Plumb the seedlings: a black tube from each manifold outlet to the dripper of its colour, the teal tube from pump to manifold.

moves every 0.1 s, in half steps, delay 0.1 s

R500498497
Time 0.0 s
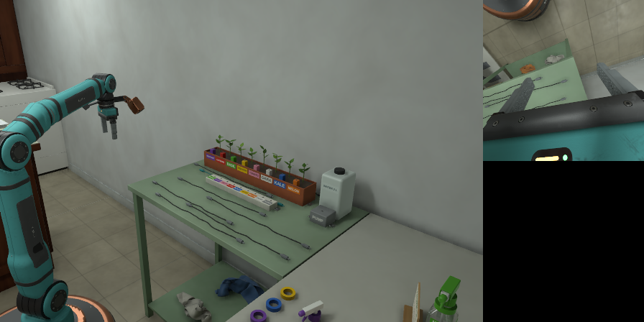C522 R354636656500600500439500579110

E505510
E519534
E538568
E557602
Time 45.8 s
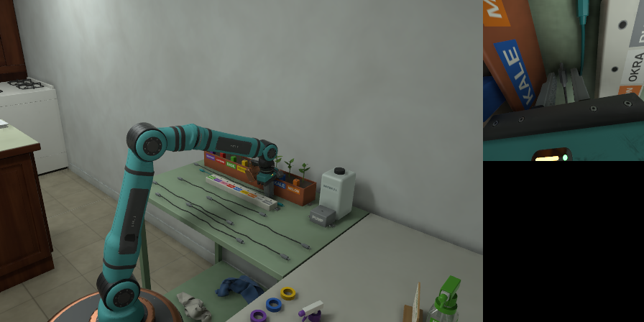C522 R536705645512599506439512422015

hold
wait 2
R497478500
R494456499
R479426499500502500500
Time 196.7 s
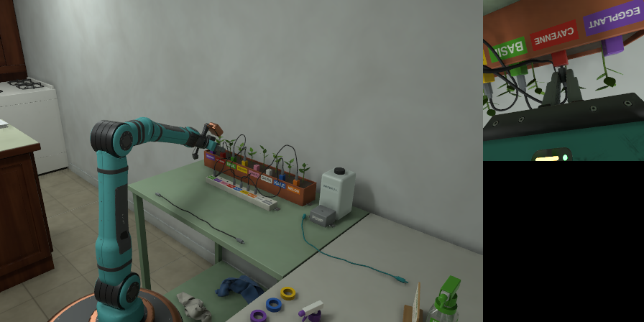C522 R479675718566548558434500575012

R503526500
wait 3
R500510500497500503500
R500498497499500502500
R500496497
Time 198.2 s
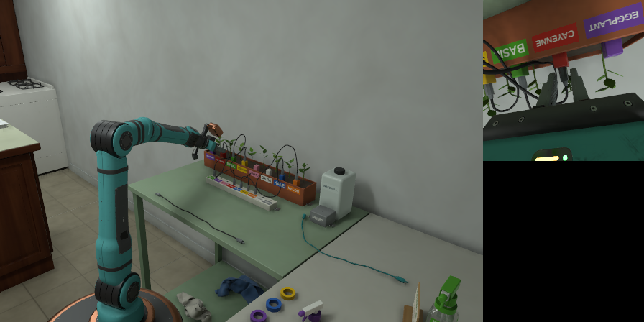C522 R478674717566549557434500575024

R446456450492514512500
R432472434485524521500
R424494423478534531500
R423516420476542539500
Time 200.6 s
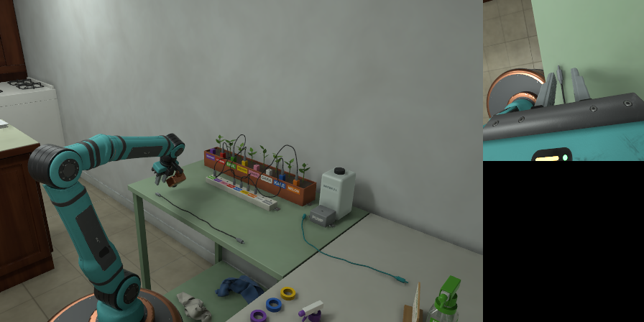C522 R408690646465588532567500574027

hold
R497498497
hold
hold
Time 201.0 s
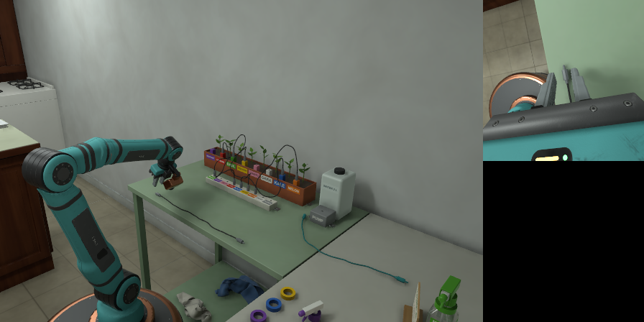C522 R406690644464587534569500572027

hold
hold
hold
R497500500
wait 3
R499520499501494501500
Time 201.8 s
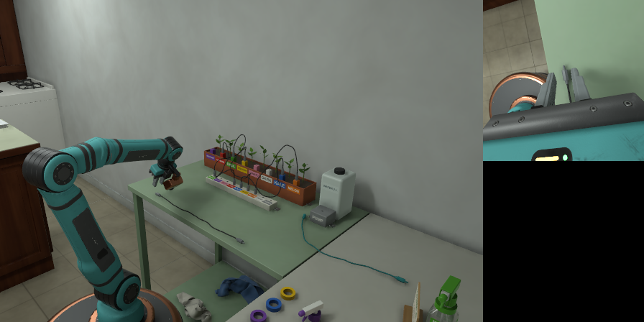C522 R406691644464587534569500572027

R497542497501490501500
R497558497500490500500
R499554499500492500500
R499544498
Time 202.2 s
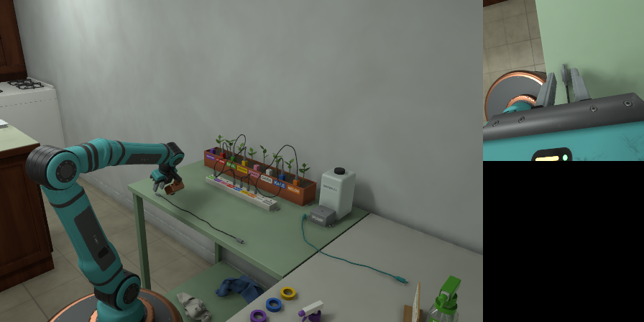C522 R406698644462587533565500576027

R499532498
R499518498
R500508497
R500502497
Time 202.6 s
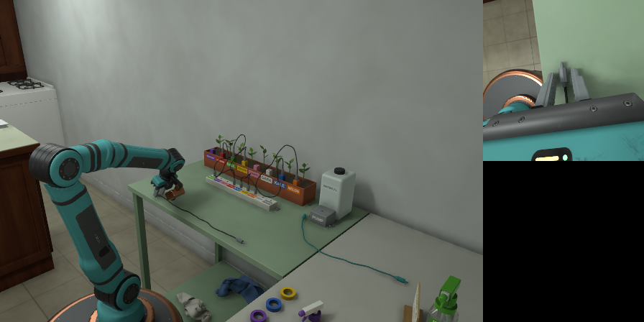C522 R406704644461586532564500577027

hold
hold
R499498498499500498473
hold
hold
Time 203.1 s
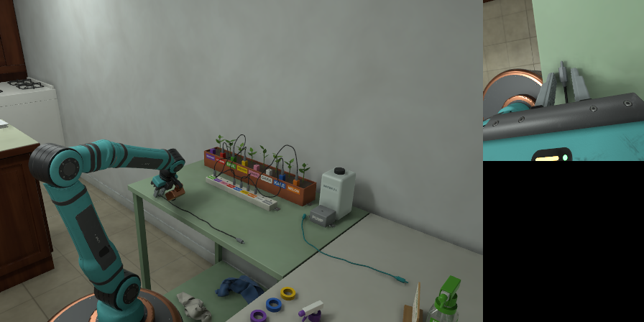C522 R406704644461586532564500577020

hold
hold
hold
R503484500
R511470504497496497500
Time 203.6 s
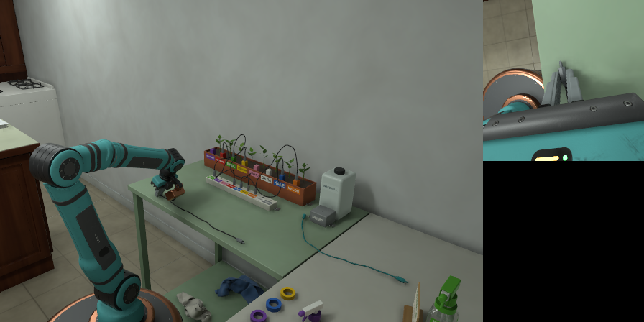C522 R406704644462587532564500577012

R531456508491490486500
R550454516482482476500
R570454521477474465500
R582460526473468458500
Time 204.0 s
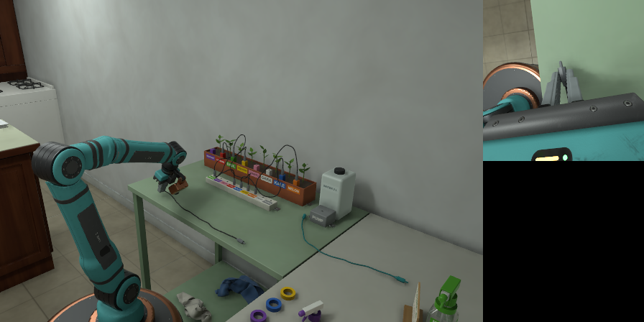C522 R411698645466591526560500580012

R587466528472466452500
R588472529472464447500
R585478527477464444500
R583482526480464443500
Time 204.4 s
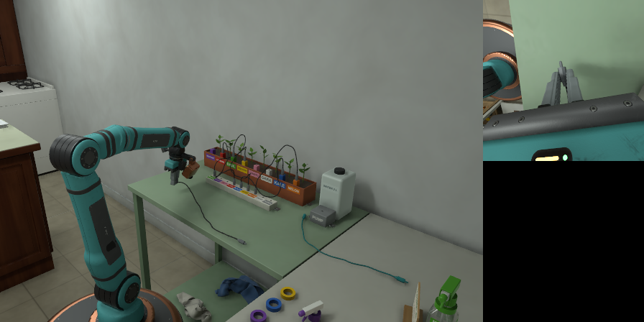C522 R427692650491599504542500591012

R581484524483464442500
R580484524487462441500
R581486524490462441500
R583486524494462440500
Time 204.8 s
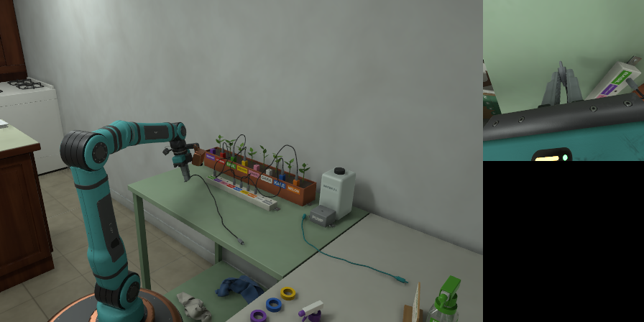C522 R442689655526596495520500598012

R584488524497464440500
R587490527501464440500
R591492527504464440500
R593496528505464440500
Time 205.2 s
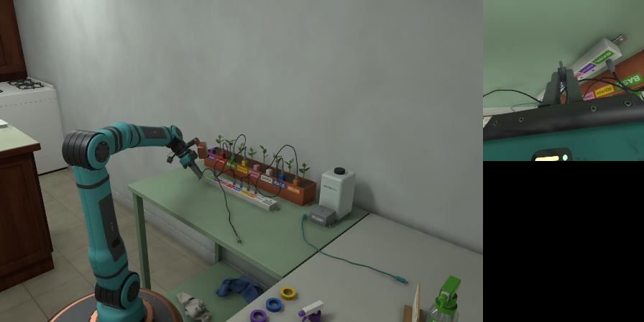C522 R457686660559580502498500600012

R590500527508468448500
R581506525508472457500
R564510518507480471500
R546514513504488482500
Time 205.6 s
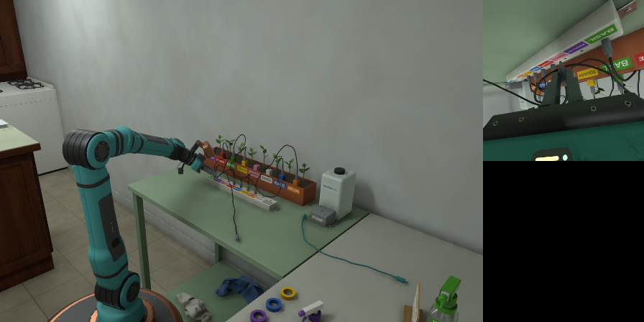C522 R474686665580557518478500598012

R526510505
R510504501
hold
hold
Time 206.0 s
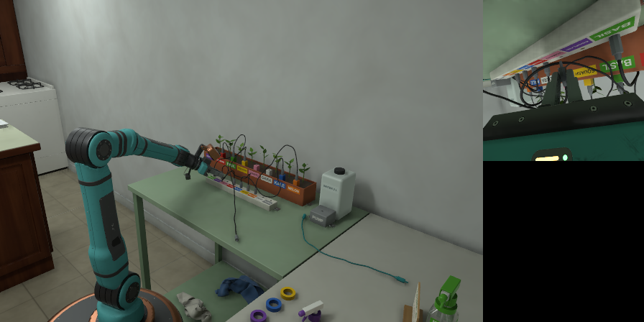C522 R480688667583550523473501596012

hold
hold
R512506501502500499500
R524512505
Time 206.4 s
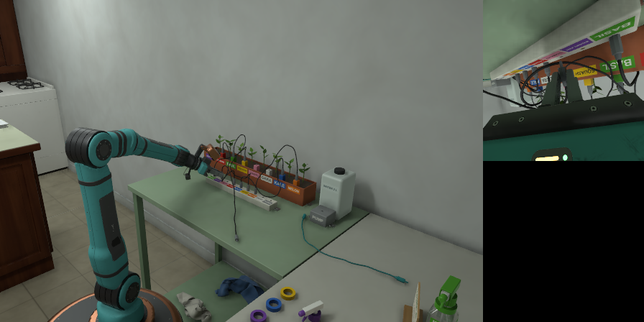C522 R480688667583550523473500596012

R533514507501500498500
R533508507
R524502505
R512500503
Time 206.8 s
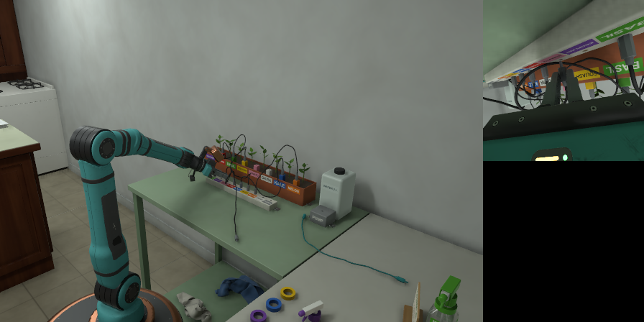C522 R486691669584550523473500596012

R504502499
R501506498
R499512498
R499516498
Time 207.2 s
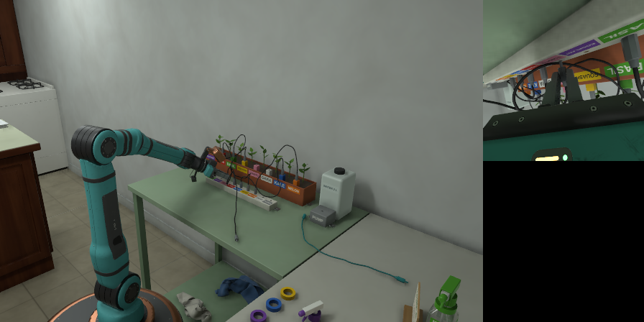C522 R487692669584549524473500596012

R501520498
R502524499499500504500
R502528499498500506500
R504532499498500508500
